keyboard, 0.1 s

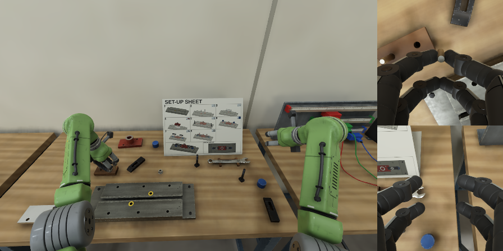R 359 454 535, -1 71 71, 100 0 2, 39, tips 18 -28 147, 18 28 147, -18 28 147, -18 -28 147. L -344 575 500, 8 98 17, 92 -1 -40, 4, tips 18 11 146, 18 -9 147, -18 -5 145, -18 5 145. Base. Camera 663, 0 58 81, 100 0 0

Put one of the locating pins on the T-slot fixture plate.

L> d11 s7 e4 x4
